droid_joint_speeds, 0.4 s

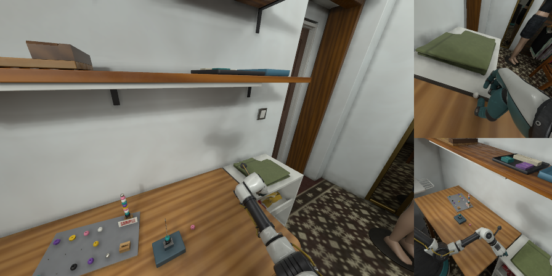R joints 26 34 75 -5 -75 94, 534 -587 30, 42 -2 -91, -5 -100 0, 15, tips 17 26 106, 18 68 108, 6 43 74, -10 40 66, -22 39 59. Torso joints 313. Base. Camera 105 -49 628, 80 -44 -40, -47 -88 3

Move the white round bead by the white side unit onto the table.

[0.05, -0.06, -0.09, -0.12, -0.03, 0.16, 0.84, 0.000, 0.000, 0.000, 0.000, 0.000, 0.000, 0.000, 0.000, 0.000, 0.000, 0.000, 0.000, 0.000, 0.000, 0.000, 0.000, 0.000, 0.000, 0.000]
